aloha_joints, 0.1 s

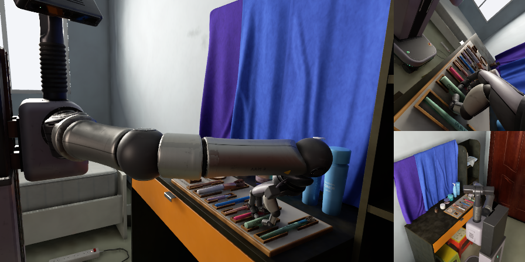R joints 101 77 77 56 -51 -101 -105, 412 -466 763, 0 0 -100, 6 100 0, 3, tips 15 27 90, 15 48 91, 6 37 54, -8 36 48. Torso joints 557. Base. Camera 6 -849 1061, 51 84 -18, 86 -51 3
[1.765, 1.351, 1.341, 0.972, -0.894, -1.755, -1.837, 0.04, 0.015, 0.027, 0.090, 0.015, 0.048, 0.091, 0.006, 0.037, 0.054, -0.008, 0.036, 0.048, 0.557, 0.000, 0.000, 0.000]

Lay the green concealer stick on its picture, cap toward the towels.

[1.766, 1.351, 1.341, 0.972, -0.894, -1.756, -1.836, 0.00, 0.015, 0.029, 0.090, 0.016, 0.046, 0.090, 0.006, 0.038, 0.054, -0.008, 0.036, 0.048, 0.557, 0.000, 0.000, 0.000]
